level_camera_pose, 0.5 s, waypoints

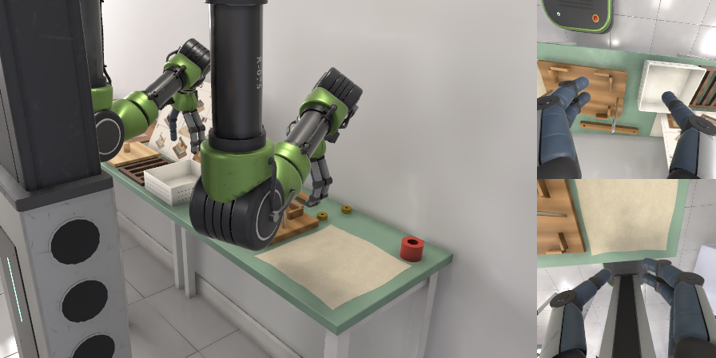R 79 428 940, 0 100 0, 65 0 -76, 42, tips 0 -30 145, 12 29 147, -12 29 147. L -216 418 1242, 0 100 0, -65 0 76, 101, tips 0 59 146, 12 -59 147, -12 -59 147. Base. Camera 631, 0 39 92, 100 -1 0
R520607485500600500565500424042t500500500i500500500m500500500 L446604561500600500435500576101t500500500i500500500m500500500 B500500500

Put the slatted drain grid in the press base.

R520629485500600500565500424042i500501500m500501500 L446627561500600500435500576100i500501500m500501500
